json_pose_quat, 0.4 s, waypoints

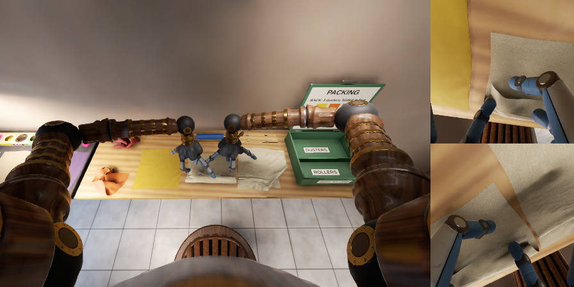R 529 -79 43, -19 0 -98, -97 -17 19, 38, tips 0 -29 179, 146 0 158, 0 29 179, -146 0 157. L 515 128 42, -20 0 -98, 81 -56 -16, 39, tips 0 29 179, 146 0 158, 0 -29 179, -146 0 157. Base. Head 0 56. Camera 109 0 871, 55 0 -83, 0 -100 0
{"right": {"position": [0.529, -0.079, 0.043], "rotation": [0.063, 0.762, -0.641, -0.074], "gripper": 0.038, "thumb": [0.000, -0.029, 0.179], "index": [0.146, 0.000, 0.158], "middle": [0.000, 0.029, 0.179], "ring": [-0.146, 0.000, 0.157]}, "left": {"position": [0.515, 0.128, 0.042], "rotation": [0.046, -0.879, -0.466, 0.090], "gripper": 0.039, "thumb": [0.000, 0.029, 0.179], "index": [0.146, 0.000, 0.158], "middle": [0.000, -0.029, 0.179], "ring": [-0.146, 0.000, 0.157]}, "base": [0.000, 0.000, 0.000], "head": [-0.001, 0.978]}

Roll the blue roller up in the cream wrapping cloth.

{"right": {"position": [0.538, -0.079, 0.044], "rotation": [0.048, 0.763, -0.642, -0.056], "gripper": 0.040, "index": [0.145, 0.000, 0.158], "middle": [0.000, 0.030, 0.179]}, "left": {"position": [0.534, 0.128, 0.042], "rotation": [0.033, -0.881, -0.467, 0.067], "index": [0.145, 0.000, 0.158], "ring": [-0.146, 0.000, 0.158]}}
